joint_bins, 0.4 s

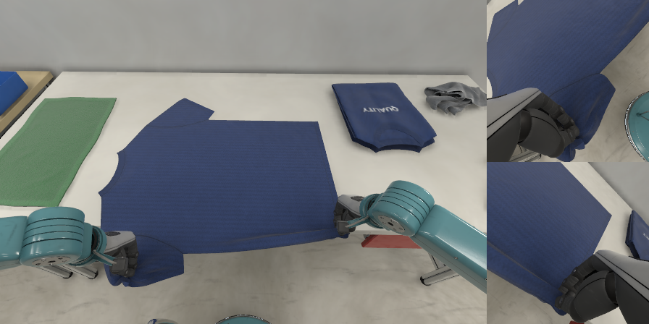R joints 14 48 -36 125 27 -83 50, 360 -245 835, -26 0 -97, 97 -2 -26, 0, tips 17 41 123, 22 56 126, 6 54 125. L joints 56 70 -92 137 42 -72 74, 253 254 848, -47 1 -88, -88 2 47, 0, tips 14 -50 120, 22 -52 124, 3 -54 124. Torso joints 344. Base. Head 0 52. Camera 131 0 1394, 62 0 -78, 0 -100 0

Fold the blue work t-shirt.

131 127 128 127 131 125 127 0 128 128 128 128 128 128 128 128 128 133 130 132 131 136 124 126 0 128 128 128 128 128 128 128 128 128 128 128 128 128 128 128
